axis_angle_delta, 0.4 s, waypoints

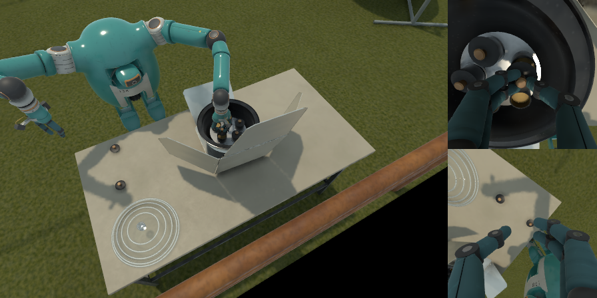R 408 -341 401, 1 1 -100, -83 -56 -1, 33, tips 0 -26 146, 12 25 147, -12 24 147. L 564 313 174, 0 1 -100, -7 -100 -1, 6, tips 0 13 144, 12 -10 146, -12 -10 146. Base. Camera 1215 -30 1185, -46 25 -85, 48 88 0

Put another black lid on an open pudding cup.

right position: 0.0 0.0 0.0; gripper: 3.3; thumb: 0.0 0.0 0.0; index: 0.0 0.0 0.0; middle: 0.0 0.1 0.0
left position: 0.2 -0.3 -0.4; gripper: 0.0; thumb: 0.0 -1.0 -0.5; index: 0.0 0.8 -0.3; middle: 0.0 0.9 -0.4
base: 0.0 0.0 0.0
